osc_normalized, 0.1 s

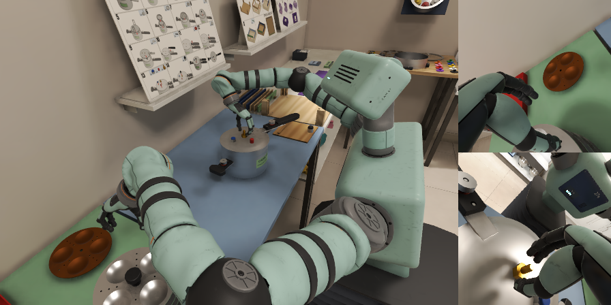R 536 -197 170, 0 1 -100, -95 31 1, 34, tips 13 16 104, 20 63 105, 5 63 105. L 543 385 217, 0 0 -100, -91 -41 0, 59, tips 12 -4 104, 18 -75 105, 3 -76 105. Base. Camera 113 611 685, 44 -70 -56, -87 -49 -5

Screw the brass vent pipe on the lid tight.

[0.003, -0.002, 0.000, 0.002, -0.005, 0.315, 0.16, 0.000, 0.000, 0.000, 0.000, 0.000, 0.000, 0.000, 0.000, 0.000, 0.000, 0.000, 0.000, 0.000, 0.000, 0.000, -0.47, 0.000, 0.000, 0.000, 0.000, 0.000, 0.000, 0.000, 0.000, 0.000, 0.000, 0.000, 0.000]
